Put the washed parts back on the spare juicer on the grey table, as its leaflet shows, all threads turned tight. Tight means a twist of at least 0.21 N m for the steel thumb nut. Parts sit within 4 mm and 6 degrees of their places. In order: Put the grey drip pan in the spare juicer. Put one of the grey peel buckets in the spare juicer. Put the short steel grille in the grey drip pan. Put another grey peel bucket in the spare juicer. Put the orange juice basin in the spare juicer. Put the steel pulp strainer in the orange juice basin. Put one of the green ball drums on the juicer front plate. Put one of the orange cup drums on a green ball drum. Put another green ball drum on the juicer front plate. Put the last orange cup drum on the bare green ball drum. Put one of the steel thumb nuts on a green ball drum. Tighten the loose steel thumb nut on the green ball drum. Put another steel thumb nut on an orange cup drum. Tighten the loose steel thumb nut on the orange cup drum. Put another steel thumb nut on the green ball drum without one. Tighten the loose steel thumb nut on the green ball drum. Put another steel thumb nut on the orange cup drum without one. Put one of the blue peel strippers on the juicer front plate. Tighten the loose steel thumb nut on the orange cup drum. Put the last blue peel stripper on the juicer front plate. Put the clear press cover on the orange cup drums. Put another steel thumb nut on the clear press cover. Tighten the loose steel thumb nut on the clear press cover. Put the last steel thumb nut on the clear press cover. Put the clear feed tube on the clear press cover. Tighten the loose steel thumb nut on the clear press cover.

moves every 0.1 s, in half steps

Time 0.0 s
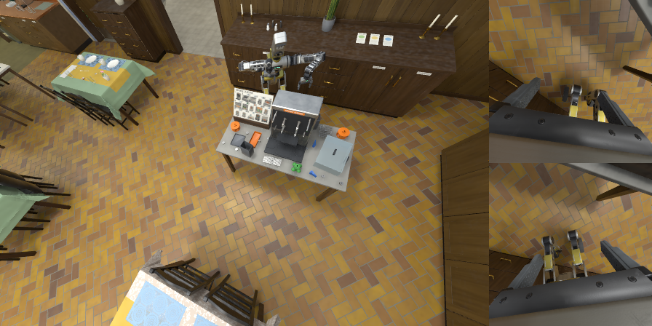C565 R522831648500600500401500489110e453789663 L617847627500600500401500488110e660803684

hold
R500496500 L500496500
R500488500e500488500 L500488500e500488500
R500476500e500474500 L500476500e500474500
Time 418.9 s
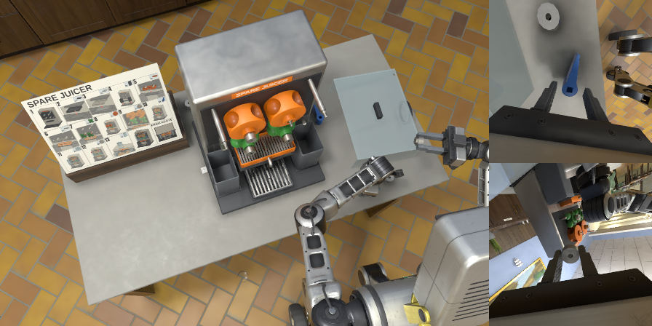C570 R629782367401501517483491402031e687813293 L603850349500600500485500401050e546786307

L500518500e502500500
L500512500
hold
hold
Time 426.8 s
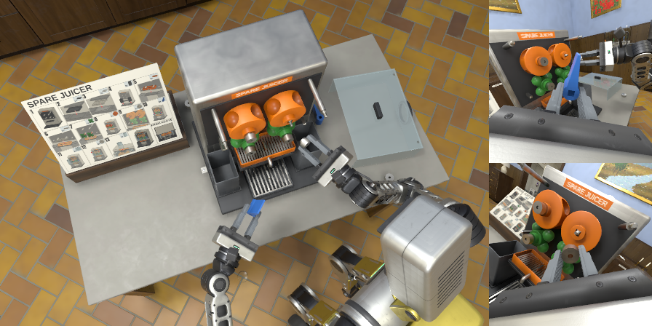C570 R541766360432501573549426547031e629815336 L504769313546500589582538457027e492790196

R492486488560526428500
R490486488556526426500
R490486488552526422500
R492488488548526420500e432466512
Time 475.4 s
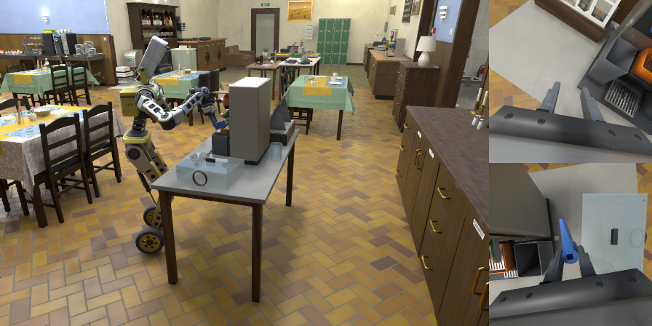C522 R454641761538592489483495402026e389622721 L437653899564577508512500401040e360669905

R480500567479490449500
R481510578478488443500
R481510581475488442500
R478510581475490442500
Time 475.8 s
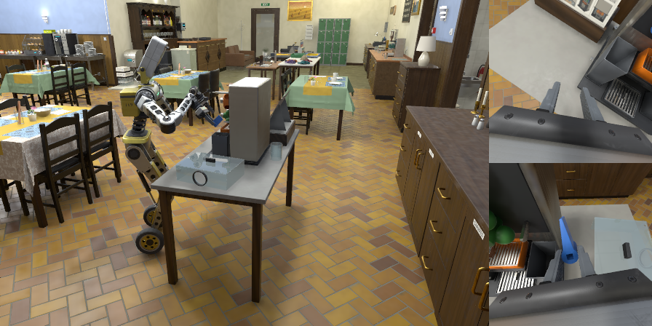C522 R449643778574564479487483402026e389628723 L437653899564577508512500401040e361669905

R478508581473492443500
R476506582473494443500
R477504579473494443500
R479504572473496446500e519550570
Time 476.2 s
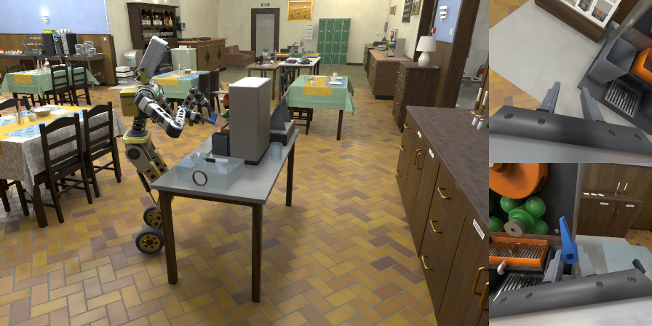C522 R444644796594523474482470406026e395639736 L437653899564577508512500401040e361669905

R487502562476498454500e504552563
R510500536485500467500e493540536
R532500512492500481500e487524509
R549500493e481516494
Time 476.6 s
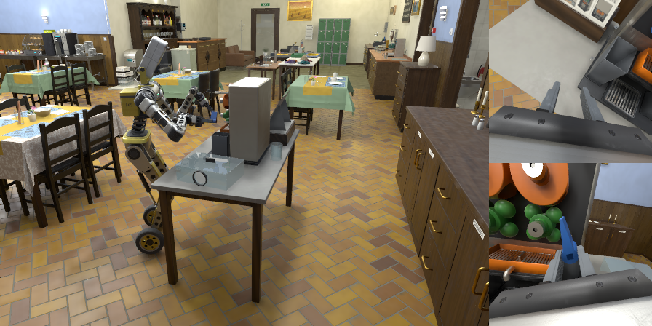C522 R448645803596500473475465410026e394648745 L437653899564577508512500401040e361669905

R551498487e487506487
R543500485
R529500490
R515498494
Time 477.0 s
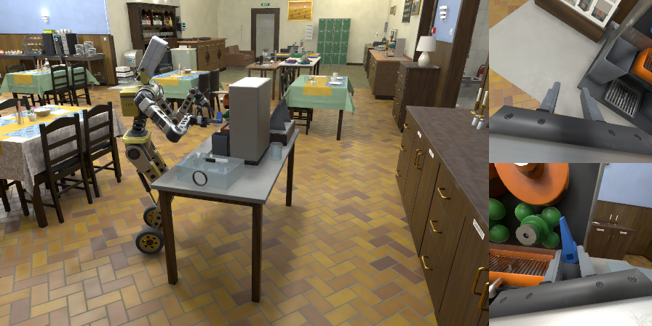C522 R456645800596500473475465410026e393648743 L437653899564577508512500401040e360669905

R504498499
hold
hold
R502500499
R503500498499500498500
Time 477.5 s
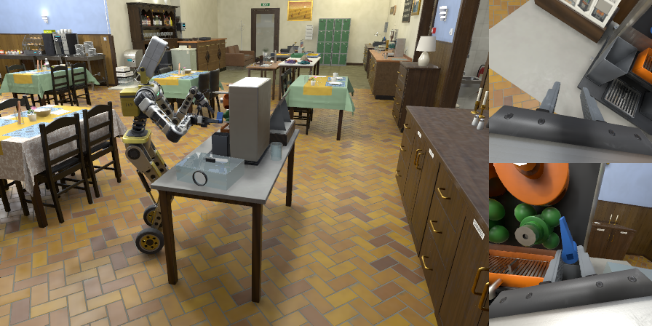C522 R456645800596500473475465410026e393648743 L437653899564577508512500401040e360669905

R508500497
R509500496
R513500494498500501500
R515500494
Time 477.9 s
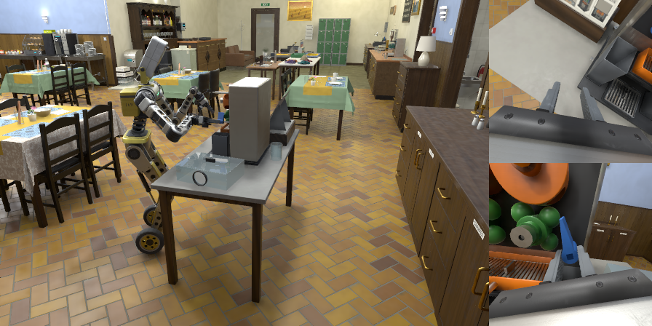C522 R459645799596499473475464410026e393648743 L437653899564577508512500401040e360669905

R517500496
R517500496
R514500495
R508500497
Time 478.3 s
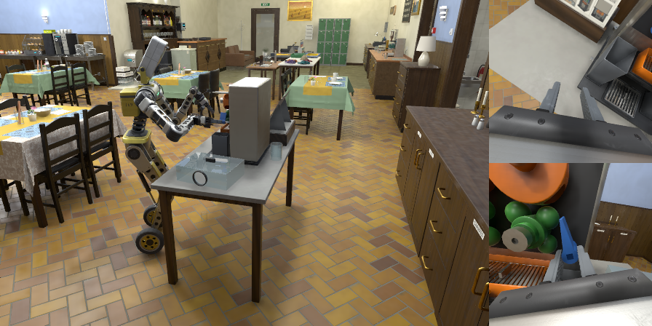C522 R462645798596500473475464410026e393647742 L437653899564577508512500401040e360669905

R504498499
hold
hold
R498500501
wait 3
R498500501
hold
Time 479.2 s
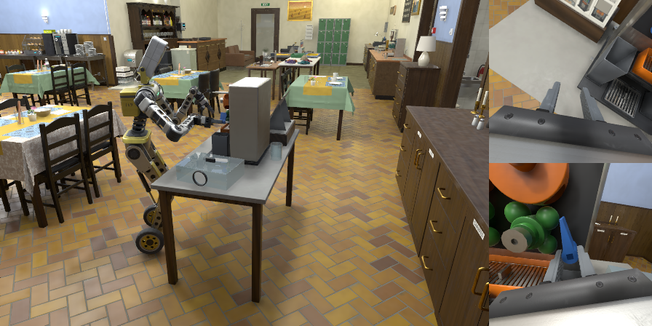C522 R462645798596500473475464410026e394647742 L437653899564577508512500401040e360669905

hold
hold
R506500498
R514500495
R523500494
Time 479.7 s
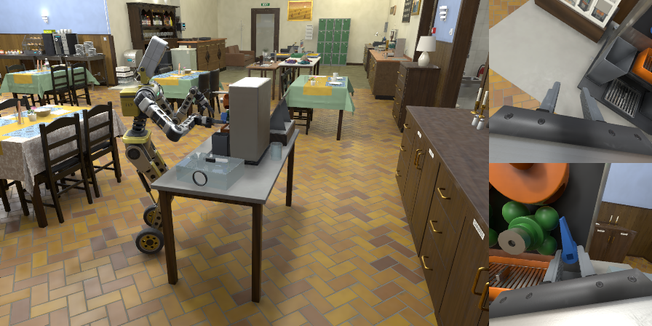C522 R464645797596499473475464410026e394647742 L437653899564577508512500401040e360669905

R528500491
R526500492
R522500493
R517498496
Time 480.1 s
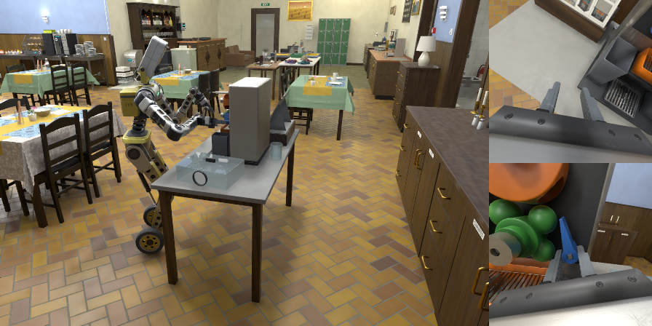C522 R470645796596500473475464410026e394646742 L437653899564577508512500401040e360669905

R511498498
R506500498
R504500499
hold
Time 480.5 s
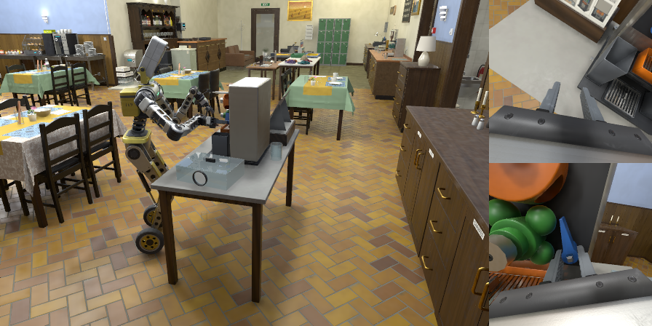C522 R471645796596500473475464410026e395645742 L437653899564577508512500401040e360669905

hold
hold
hold
R502500499
hold
hold
R502500499500500500513
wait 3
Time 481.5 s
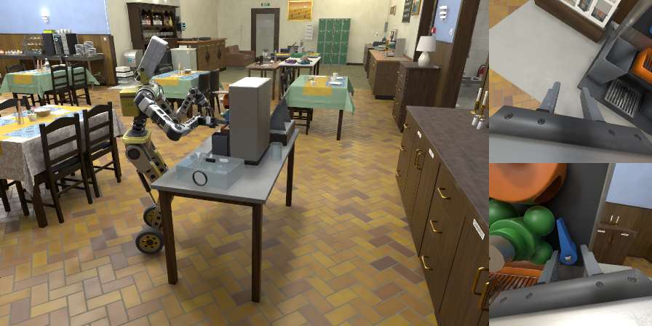C522 R471645795596499473475464410039e394645742 L437653899564577508512500401040e360669905

R496502505
R483502507e501500502
R461502514e498504501
R441500521e493510505
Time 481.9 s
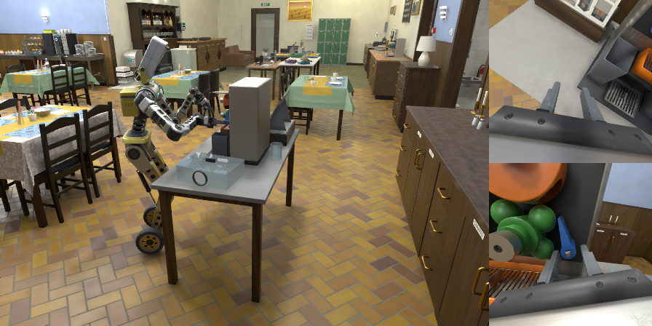C522 R465645797596500473475464410039e394645742 L437653899564577508512500401040e361669905

R440500522e493514507
R454500514
R473500506
R489500502
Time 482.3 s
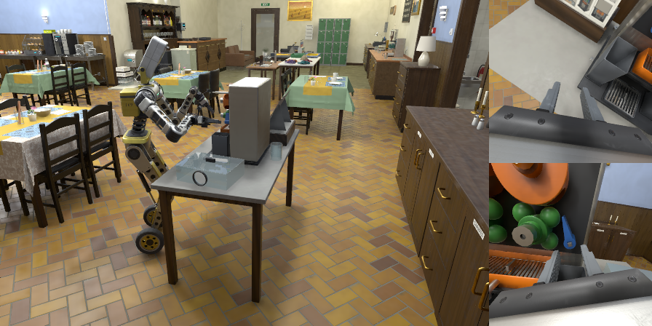C522 R457645799596500473475464410039e393648742 L437653899564577508512500401040e361669905

hold
hold
R495500486506500508505
R492500467512502518500
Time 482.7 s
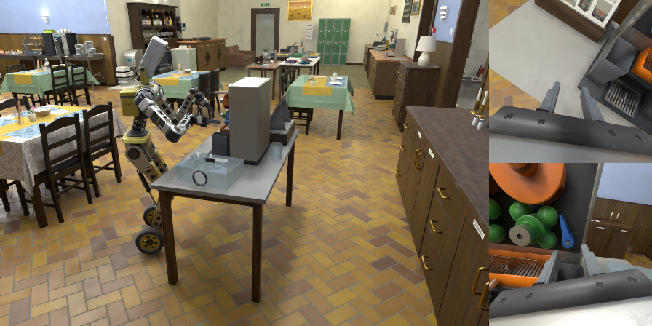C522 R456645797596505473476466409044e392648741 L437653899564577508512500401040e361669905

R486500444521502531500
R481502426529502543500e473466436
R480504417531504549500e467456428
R481510411531508549500e460452428
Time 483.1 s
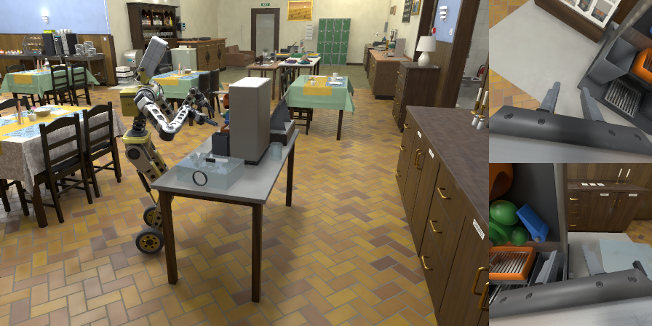C522 R452645781588540476483479404044e387641728 L437653899564577508512500401040e361669905

R486522408531508549500e451444425
R492532404529510550500
R493538398528512551500
R493540398528512551500
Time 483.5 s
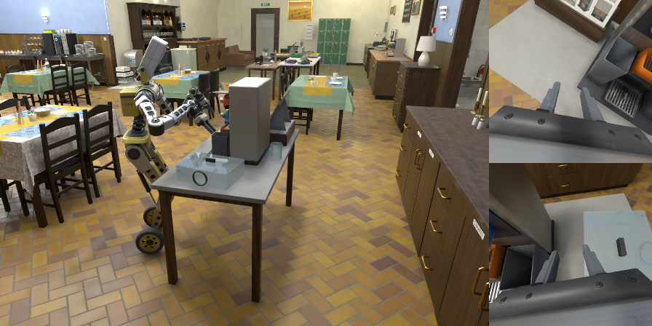C522 R450652759564574482480494402044e375629713 L437653899564577508512500401040e361669905

R493538398526514552500
R493536398523516552500
R492534399523516552500
R491534402521516551500
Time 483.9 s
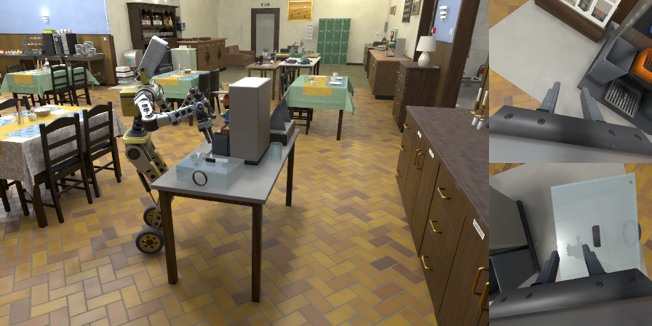C522 R449660736529595492469502405044e369621708 L437653899564577508512500401040e361669905

R491534409517516549500
R492540421514514541500
R494548446508510529500
R495554472504506517500
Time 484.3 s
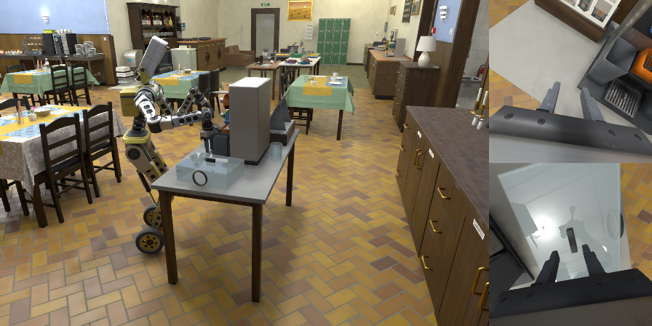C522 R447669721502600501460501408044e375624712 L437653899564577508512500401040e361669905

R499546491
R501534497
R500518500
R500506500
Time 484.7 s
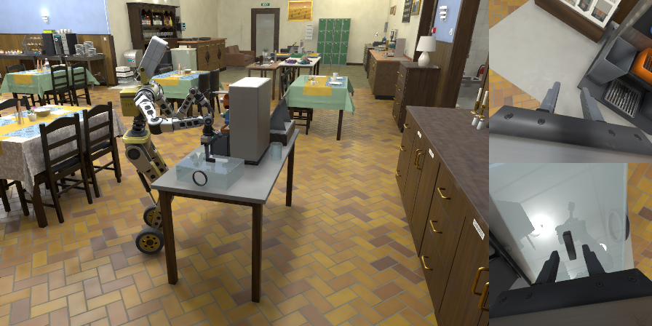C522 R447675721501600501460501408044e376626713 L437653899564577508512500401040e361669905

hold
R500500500498500501500
hold
hold
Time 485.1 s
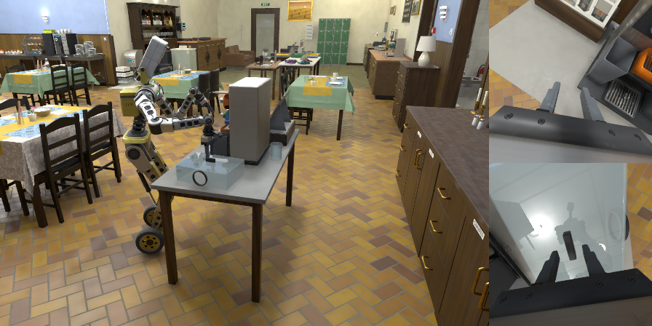C522 R447675721500600500460500408044e376626713 L437653899564577508512500401040e361669905

R502506499
R502512499
R503522501
R503528501
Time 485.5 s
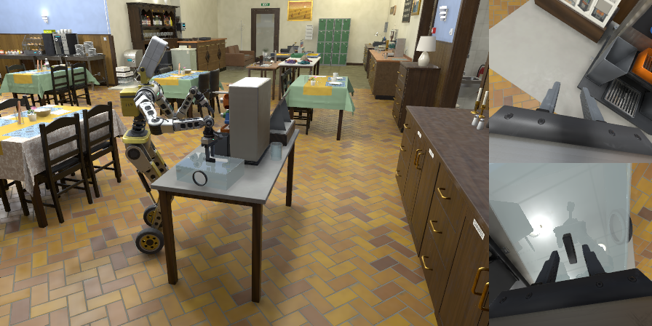C522 R448679721500600500460500408044e376627713 L437653899564577508512500401040e361669905

R502528499
R502524499
R500516500
R500508500
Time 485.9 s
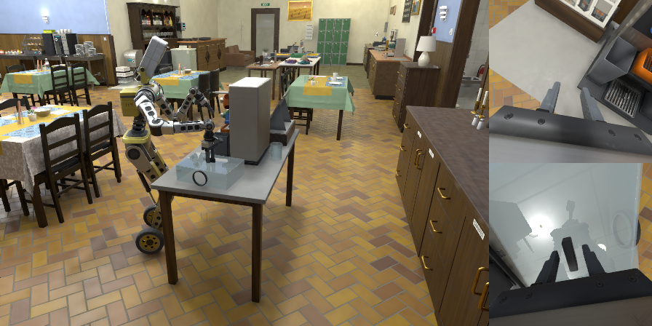C522 R448683721500600500460500409044e376629714 L437653899564577508512500401040e361669905

R500504500
hold
hold
R500500500500500500460
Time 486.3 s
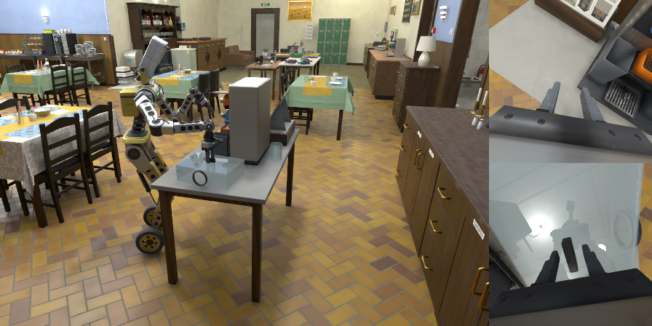C522 R448684721500600500460500409039e376629714 L437653899564577508512500401040e361669905

R500500500500500500460
R500500500500500500476
hold
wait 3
Re502514506
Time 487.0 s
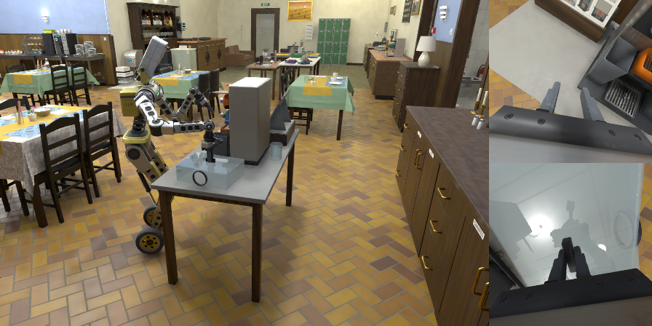C522 R448684721500600500460500408016e376629714 L437653899564577508512500401040e361669905

Re499528513
Re501534516
Re502534518
Re502534521
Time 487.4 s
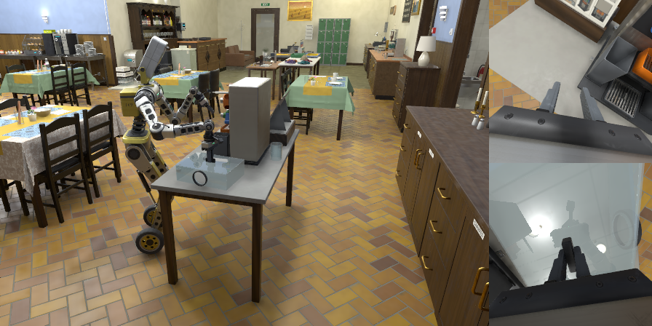C522 R448684721500600500460500408016e376636717 L437653899564577508512500401040e361669905

Re504534524
Re505534525
R500494500e505524518
R500482500e505506507
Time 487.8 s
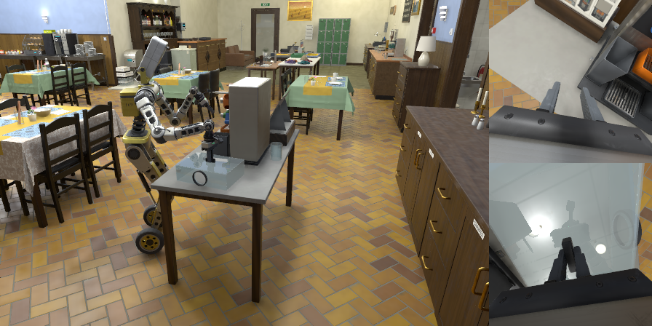C522 R448684721500600500460500408016e377643722 L437653899564577508512500401040e361669905

R500458500e509496503
R500430500496498498500e512486499
R500416500489492495500
R499418498478486489500
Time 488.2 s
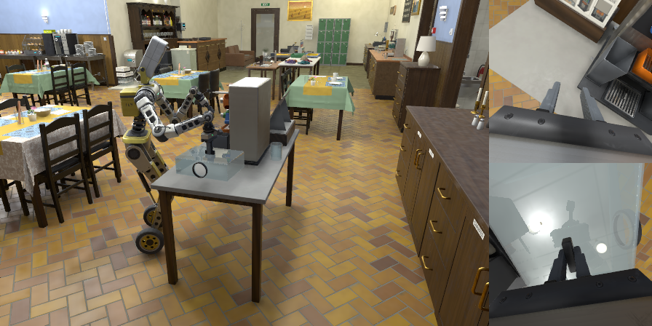C522 R448669720503600495464496407016e379640722 L437653899564577508512500401040e361669905

R498432497463478484500
R496444498452472482500
R496450498447468483500
R496450498444470485500
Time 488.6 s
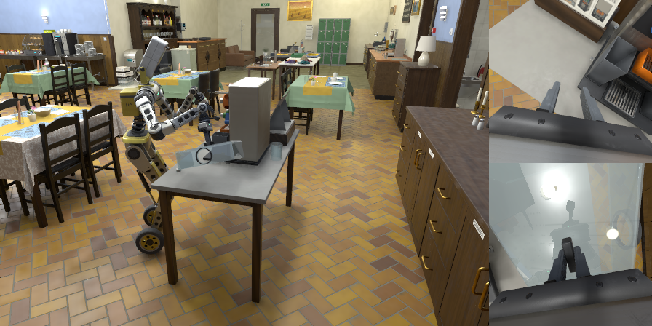C522 R447658720521590461482464408016e374636716 L437653899564577508512500401040e360669905

R496448498440472487500
R494446499440474490500
R494446499439476493500
R494444502438480494500
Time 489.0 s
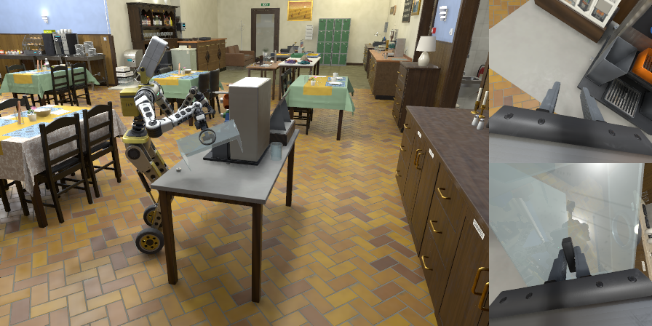C522 R446647719538562431495427432016e372631713 L437653899564577508512500401040e360669905

R495448503442484496500
R495456503453490498500
R496460505460492498500
R501460512461492496500e500550522
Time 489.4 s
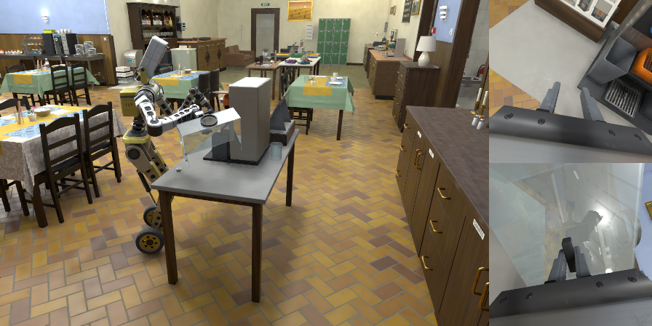C522 R446637720545533417499407462016e373629712 L437653899564577508512500401040e360669905

R500454517460494498500e498596547
R496452522461500500500e507576546
R499444527462500497500e516532530
R503446532467498498500e519516524
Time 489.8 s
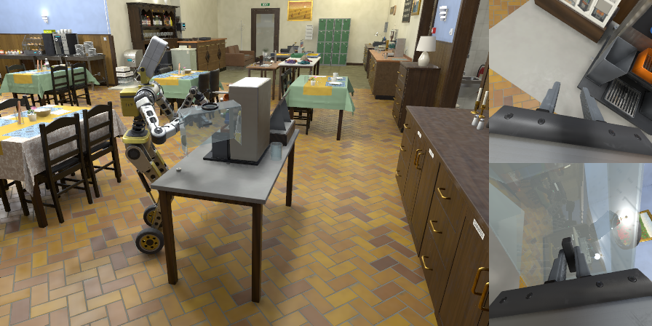C522 R446627726547509412500401489016e375643721 L437653899564577508512500401040e361669905

R504452531474498498500e519512521
R504470519483498497500
R503486508493500497500
R500494500
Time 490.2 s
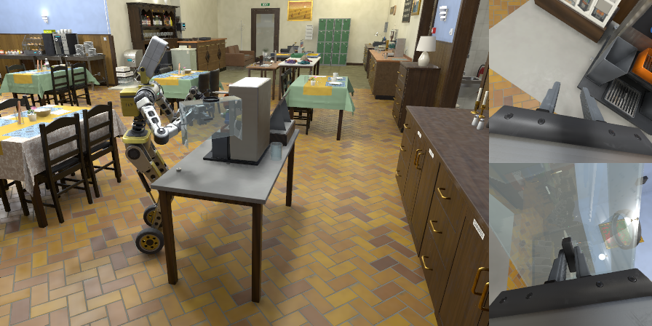C522 R446622729547502412500400498016e378645724 L437653899564577508512500401040e360669905

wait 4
R498496501
hold
hold
hold
B493500500
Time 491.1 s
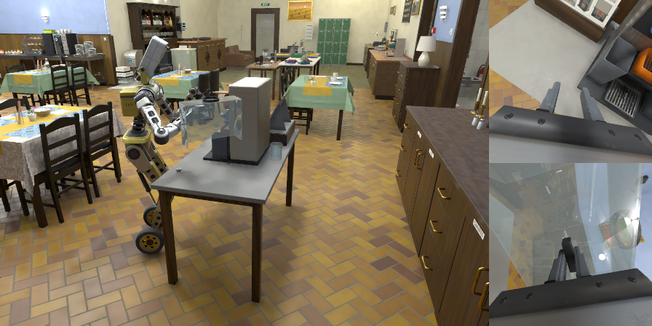C522 R446622729547502412500400498016e378645724 L437653899564577508512500401040e360669905

B480500500
R494494499 B465500500
B453500500
B445500500
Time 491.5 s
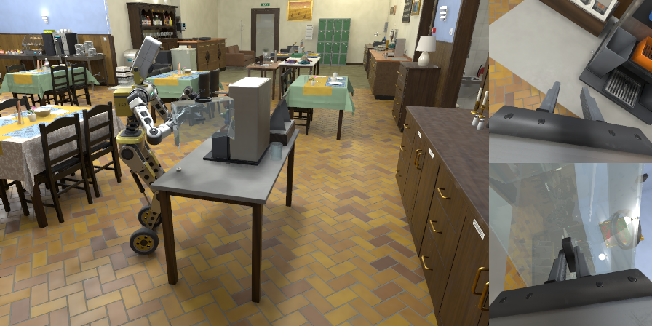C522 R433622727547502412500400498016e364645722 L424653897563577508512500401040e347669903

B442500500
R498496501496498498500 B445500500
B452500500
R501498502497500499500 B462500500
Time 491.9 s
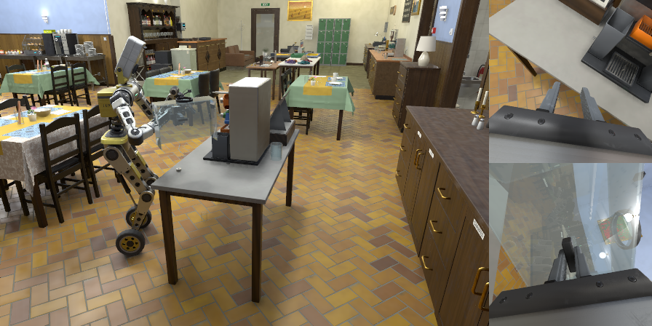C522 R408622724548501412499400499016e340645719 L399653894564577508512500401040e323669900

B476500500
B491500500
hold
hold
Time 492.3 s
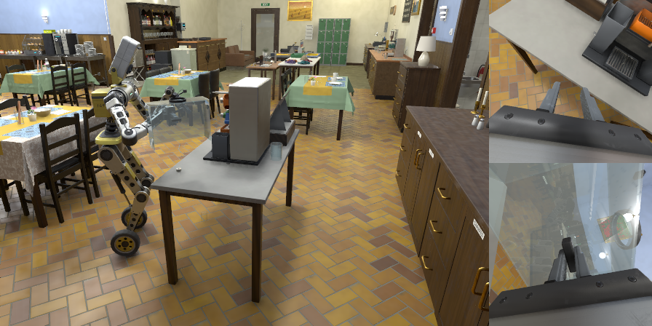C522 R402622724548501412500400499016e334645718 L393653893564577508512500401040e317669899

hold
hold
R500496500
hold
hold
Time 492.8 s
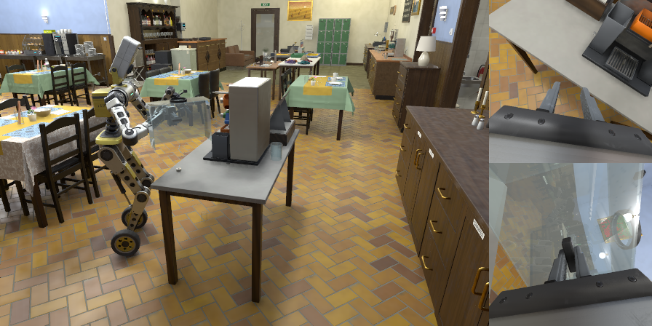C522 R403622724548501412500400499016e334645718 L393653893564577508512500401040e317669899

R491510516497492499500e485514503 L497488517
R484528533497482499500e466532504 L495474535
R471548554497470499500e441550506 L491458557
R463560569496462498500e417558510 L491450572
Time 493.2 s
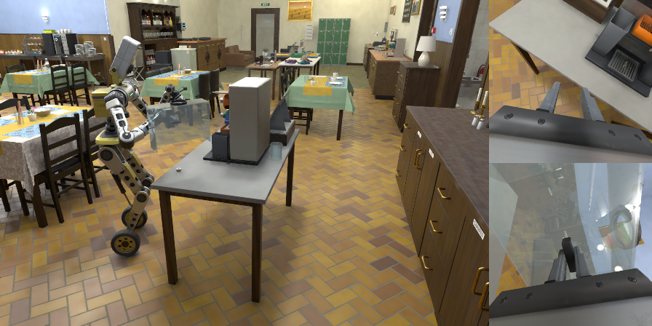C522 R399629730560501420500400499016e327651719 L392648901564577508512500401040e319666903

R457568578496458498500e402552509 L492456563e515472543
R455570579497456499500e410526496 L493468543e504476545
R460564583498458501500e436506488 L496484522e500486532
R472552587499464498500e464504498
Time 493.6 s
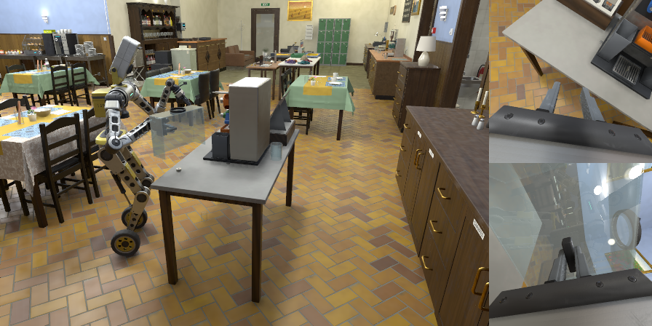C522 R390644748583500444500400500016e308658718 L391640911564577508512500401040e321661911

R498526593499472498500
R523498598497482499500 L500500500
R538476602499488498500
R545468605501492497500
